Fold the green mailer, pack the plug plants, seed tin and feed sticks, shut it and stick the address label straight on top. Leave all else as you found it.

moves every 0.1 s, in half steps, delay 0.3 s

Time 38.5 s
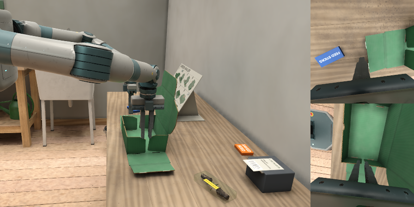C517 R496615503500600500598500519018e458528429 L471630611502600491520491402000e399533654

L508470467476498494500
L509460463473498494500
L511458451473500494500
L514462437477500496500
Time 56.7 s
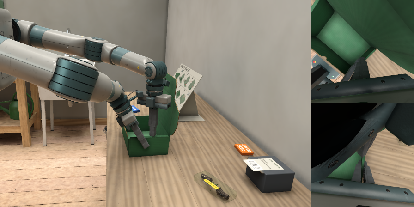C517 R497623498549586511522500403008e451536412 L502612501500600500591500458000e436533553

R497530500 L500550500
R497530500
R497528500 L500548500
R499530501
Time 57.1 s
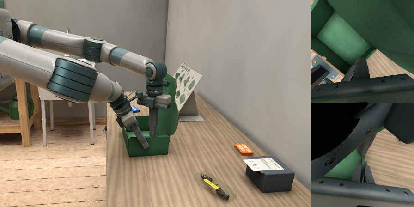C517 R497623498549586511522500403010e451537412 L502612502500600500591500458000e436534552

R499532501 L500550500
R499534501
hold
R497538500
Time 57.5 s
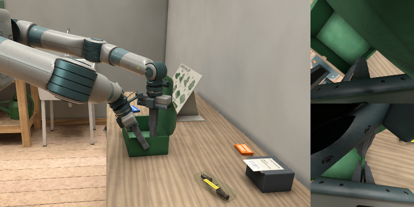C517 R497624498550586511522500403009e451537412 L502613502500600500591500458000e436534552

hold
R497540500
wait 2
R497536500 L500528503
R497530500 L498504511501498501500
R497524500 L493474534
R497516500 L486448563
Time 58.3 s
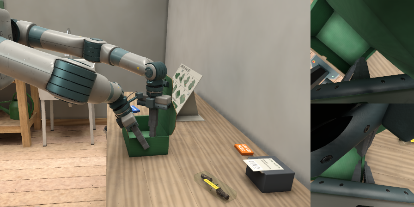C517 R497624498550586512522500403009e451538412 L502613502500600499591499458000e436534552

R497512500 L478436596
R497508500497500503526 L467440612500500500510
L444464614500500500507
R497498500 L422480608501502501509
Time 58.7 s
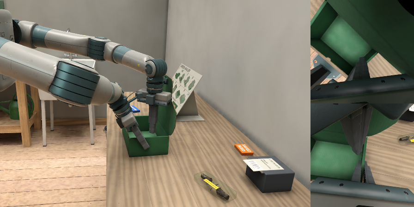C517 R497624498550586512522500403009e451538412 L502609507500600500591500458000e438532560

R487460499498500509500e506466500 L403488599501504501500
R474424496497500516500e507440493 L395490596500504503505
R470398495495500520500e508420494 L395492596499504501500
R468396493494498522504 L396496598499504501504
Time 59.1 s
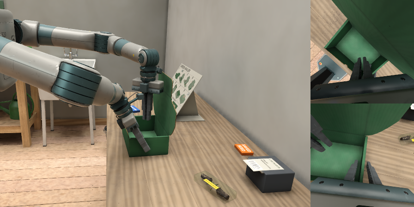C517 R497625498549587511522500403035e451538412 L494603525501600500591500458008e438527586

R478420488492486517500 L398496596
R488450481491472513503 L398496596500504503504
R496472472491460508500 L398496596500504503500
R501480469490456505504 L398496596500506503505
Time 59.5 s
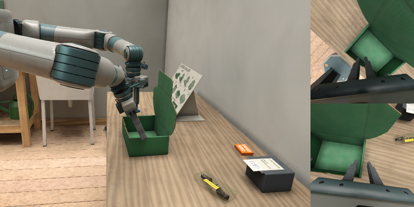C517 R492609497539591509523500403039e452527410 L477602541501600500590499456017e432526610

R501482469489456503500 L396496595
R500484470489456503503 L396496595501504501504
R500484470489454503500 L398496596501504501500e422494594
R501484469490454505504 L398496596501504501504e414492593
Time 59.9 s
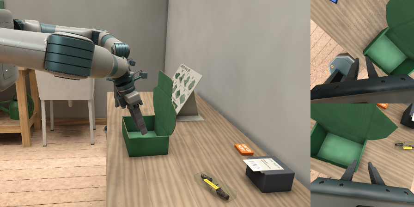C517 R492604493533594512544496410046e450520405 L461601557501600500589499454026e422526630

R501484469490454505500 L399494595500504503500e407488592
R501486469490456505504 L398494593500504503504
R500488470490456502500e491480486 L398496593500504503500
R500492470490456502503e494486492 L398496593501504501505
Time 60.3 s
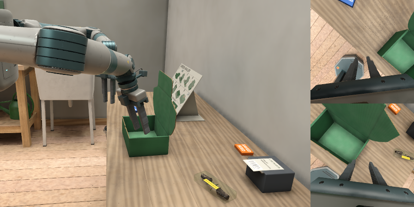C517 R492601488527595514566493425053e447517400 L444600573501600500588499452034e409525647

R501494472489454503500 L400496593501504501500
R500498470490454505504 L403494590501504501500
R501502469490454505500 L414496578499504501500
R501504469490454505503 L430496563
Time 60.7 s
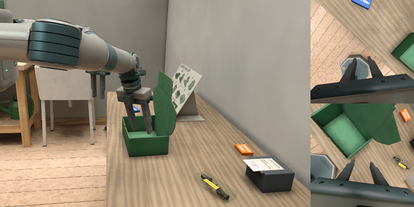C517 R492599483521597515583490445060e445514397 L428600588501600500587500450043e391523661

R501506469489456503500 L455498538
R501510472489456503504 L478498518501502501503
R500514470490456502500 L493500505
R501516472492454503504
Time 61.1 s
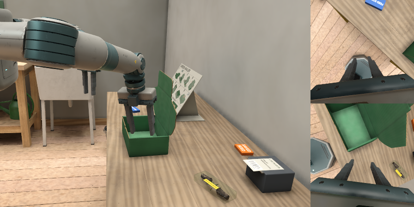C517 R493600478515598514595490469067e444513395 L414599601501600499586499448043e370523672

R500516470492454503500e503500505
R500516470489454503503
R500518470489454503500
R501518472489456503504
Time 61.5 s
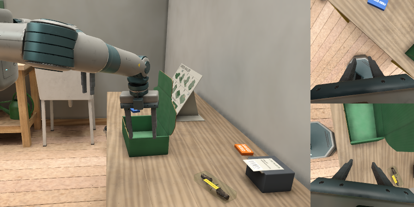C517 R493602473509599512600491495075e443514395 L413599603500600500585500447046e367523673

R501520472490456505500
R501520472490456505503
R501522469489454503500
R501520469490456502500
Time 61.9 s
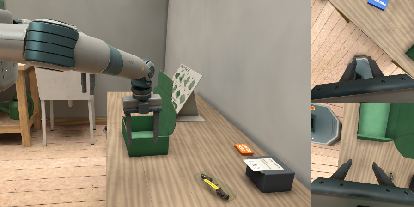C517 R494605468504600507597494522082e444514395 L413599603500600500585500447046e367523673

R501516474492462503500
R500512479493470502500
R499508486496480502500
R498504493497490500503
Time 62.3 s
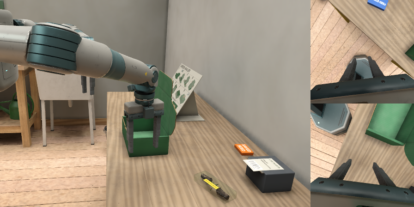C517 R494609463501600502589498547085e445516396 L413599603500600500585500447046e367523673

hold
hold
hold
hold
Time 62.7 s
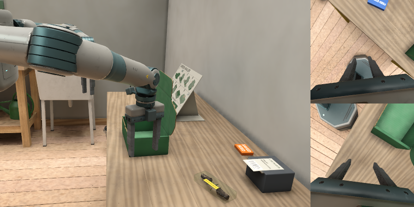C517 R494611461499600500583500556088e445517397 L413599603500600500585500447046e367523673

hold
hold
R496496499
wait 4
B502499500
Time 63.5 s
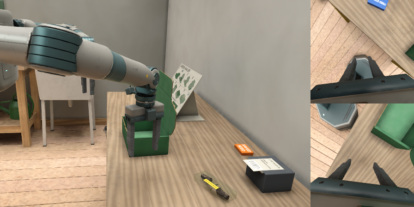C517 R494610461500600500583500556088e445517397 L413599603500600500585500448046e367523673

B509496500
B519491500
B529486500
B538482500
B545479500
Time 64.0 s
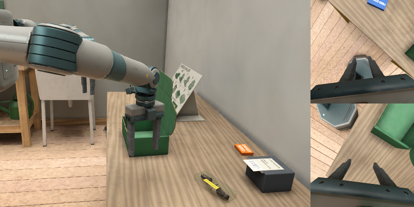C517 R495610461500600500583500556088e446517396 L414599603500600500585500447046e368523673

B550476501
B553474501
B554474501
B553475500
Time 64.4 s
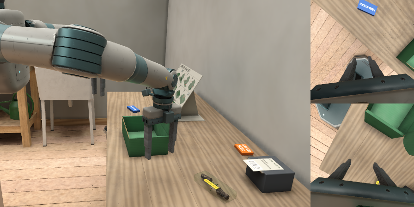C517 R512611457500600500583501556088e462517393 L431599598500600500585500447046e385523669

B550476500
B545479500
B539482500
B531486500
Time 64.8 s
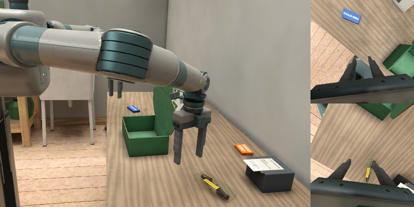C517 R536611451500600500583501556088e487517386 L455599592500600500585500448046e408523663

B521490500
B511495500
hold
hold
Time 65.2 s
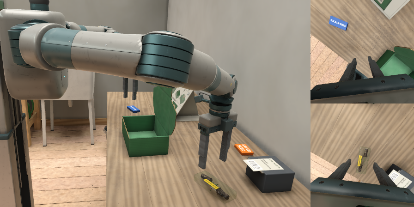C517 R554611446499600500583501556088e505516381 L473599587500600500585501448046e426523658

hold
hold
hold
hold
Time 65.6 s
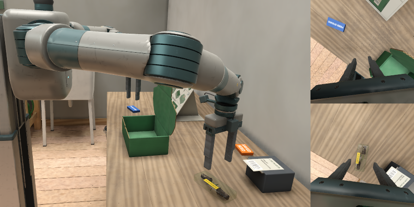C517 R557610445500600500583500556088e508516381 L475599587500600500585500448046e429523657

hold
hold
hold
hold
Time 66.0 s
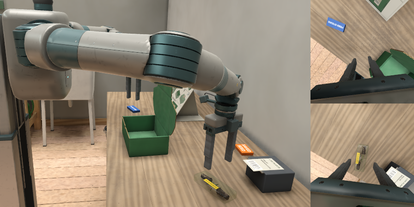C517 R557610445500600500583501556088e508517381 L476599587500600500585500448046e429523657

hold
R489514503500506500500
R478532507500510500500
R475560507500512500500
R479580505500510500500
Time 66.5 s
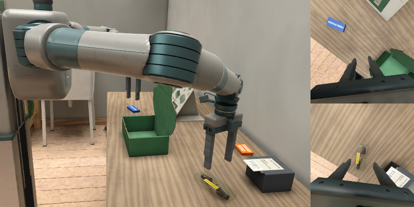C517 R557610445500600500583500556088e508517381 L476599587500600500585500448046e429523657

R487586502
R493582502e510542519
R497564500e506528514
R497546500
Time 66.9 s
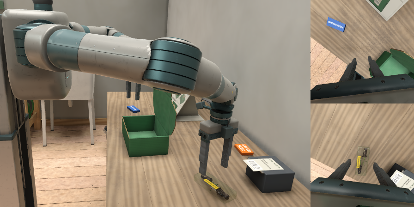C517 R554619447500600500586501551088e508521382 L475599587500600500585500448046e429523657

R499526499
hold
hold
R497498500501500499497
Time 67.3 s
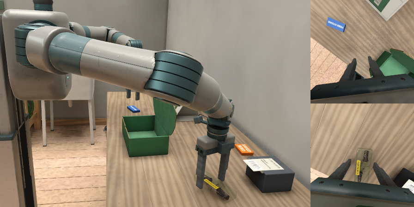C517 R553631447499600500586501550088e509527384 L476599587500600500585500448046e429523657

R497498500501500499496
hold
R499498499500500500497
hold
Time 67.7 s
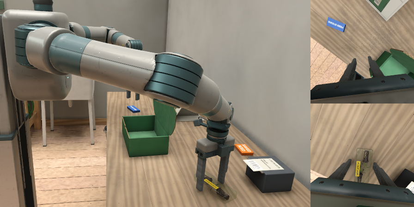C517 R553632447500600500586500550085e509527384 L475599587500600500585500448046e429523657

R499498499500500500497
hold
R499498499500500500497
hold
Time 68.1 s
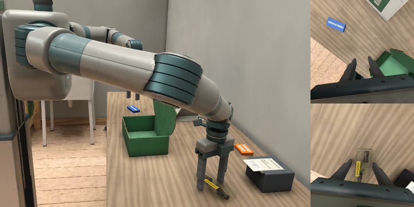C517 R553632447500600500586500550081e509527384 L475599587500600500585500448046e429523657

R499498499500500500497
hold
R497498500500500500497
hold
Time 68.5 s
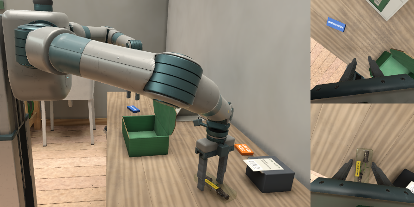C517 R553632447500600500586500550075e509527384 L475599587500600500585500448046e429523657

R497498500500500500497
hold
R499498499500500500497
hold
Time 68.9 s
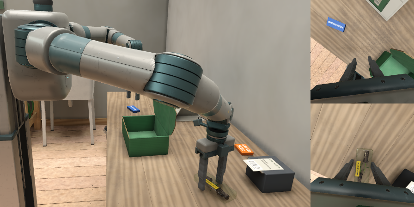C517 R553632447500600500586500550069e509527384 L476599587500600500585500448046e429523657

R499498499500500500497
hold
R499498499500500500497
hold
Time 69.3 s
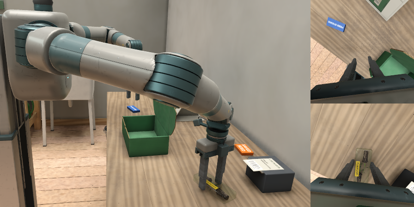C517 R553632447500600500586500550063e509527384 L475599587500600500585500448046e429523657

hold
hold
hold
R497474500
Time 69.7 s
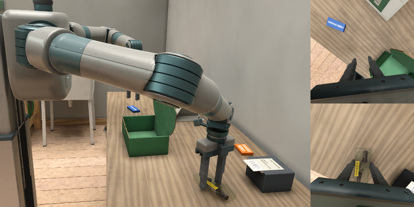C517 R553632447499600500586500550058e509527384 L476599587500600500585500448046e429523657

R496446502
R488408505
R472388510500502497500
R443392522499504499500e489444482
R414408533500508500500e491450486
R390428541500510500500e492460491
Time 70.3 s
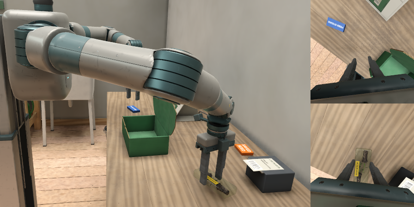C517 R553625447500600500586500550058e508524382 L476599587500600500585500448046e429523657

R379440545500510500500e496468496
R375446547499510501500
R375448549500510503500
R380452559500510503500
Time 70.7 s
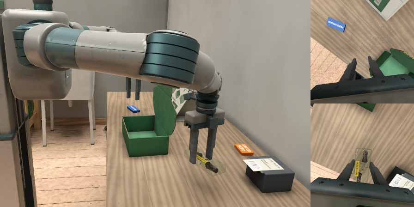C517 R541609452501600500588499547058e506515378 L475599587500600500585500448046e429523657

R385462572500510503500
R402478592500510503500e547486582
R418494609501510501500e557494613
R433508623501510501500
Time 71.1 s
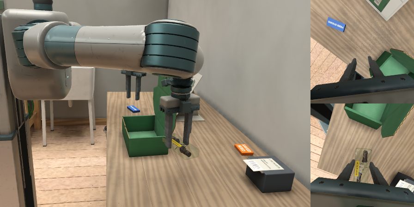C517 R521600460501600500591499542058e506511379 L475599587500600500585500448046e429523657

R441514629501510501500
R446518632501512501500
R449518632500510500500
R449518632500510500500e531522657
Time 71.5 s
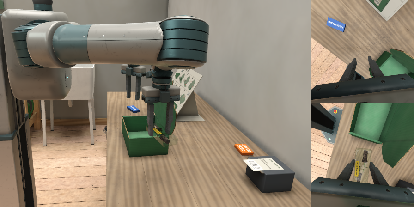C517 R507598477501600500593499537058e515509396 L476599587500600500585500448046e429523657

R448518630500510500500e521518656
R449518629501510501500
R450516627503510500500
R455514610503508500500
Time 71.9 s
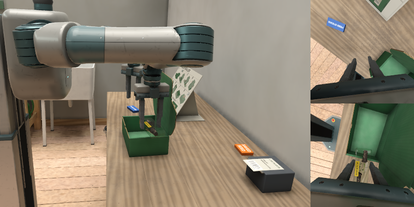C517 R499602499500600499595500531058e523513422 L476599587500600500585500448046e429523657

R464510588503508500500
R477506552
hold
hold
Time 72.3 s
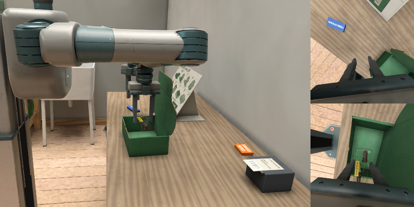C517 R491605521500600499597500525058e524516446 L475599587500600500585500448046e429523657

R499498499
hold
hold
R499514499
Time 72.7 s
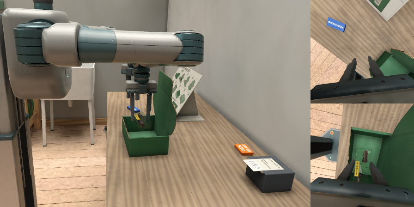C517 R488606528500600500597500523058e523518453 L475599587500600500585500448046e430523657

R499534499
R497560497
R497578497e496552510
R496584499500502500500e495556512
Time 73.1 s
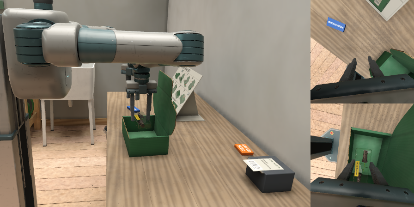C517 R488606528500600500597500523058e523518453 L475599587500600500585500448046e429523657

R496580499e495554509
R497568497e495546506
R497558497e493542507
R500544497
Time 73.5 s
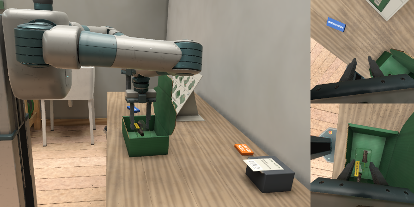C517 R488618528500600500597500523058e523526455 L475599587500600500585500448046e429523657

R499532499
R499518499
R499508499501500499509
hold
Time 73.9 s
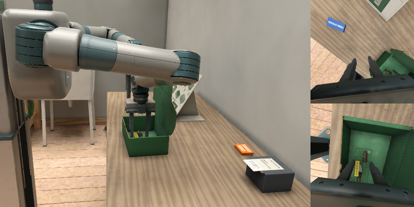C517 R488629528500600499598500522058e522533456 L475599587500600500585500448046e429523657

hold
hold
hold
hold
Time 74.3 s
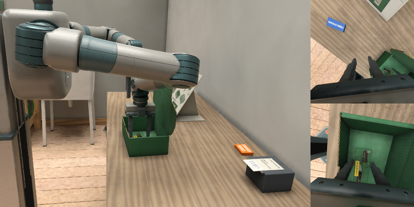C517 R488631528500600500598500522067e522535456 L475599587500600500585500448046e429523657

hold
R498498496
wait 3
R500474497
R500444497
R500404497
R500378494500502500500
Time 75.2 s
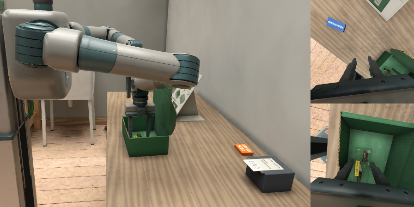C517 R488631528500600500598500522067e522535455 L475599587500600500585500448046e429523657

R505366480501506499500
R509368460503512497505e510404444
R519380434507520495500
R525392412508528494507
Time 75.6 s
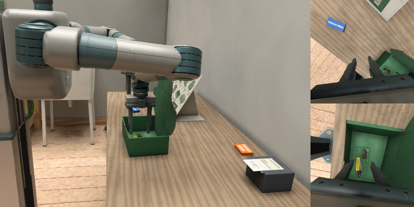C517 R488619527500600500598500522067e523527454 L475599587500600500585500448046e429523657

R528402399509532492500
R532404395509534492503
R532406395512534492500
R532406395512534492503
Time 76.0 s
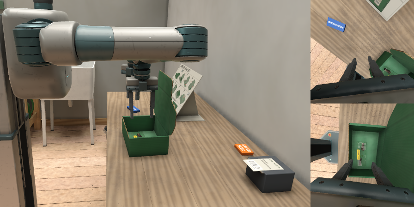C517 R490600521503600503599497514074e524512442 L475599587500600500585500448046e429523657

R531406393511534491500
R532406392509534492503e445444354
R535408395509534492500e435450356
R541410400511536494504
